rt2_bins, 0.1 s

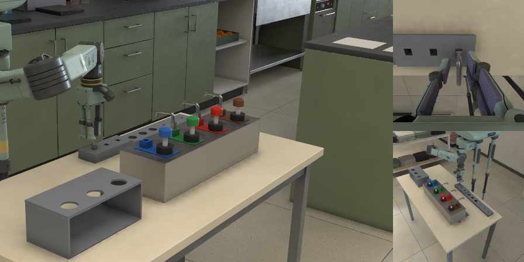R 410 241 85, 2 0 -100, 0 -100 0, 30. Base. Camera 1716 -1182 753, -52 79 -32, 83 56 5

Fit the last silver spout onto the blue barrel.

0 128 128 123 128 128 128 192 128 128 128
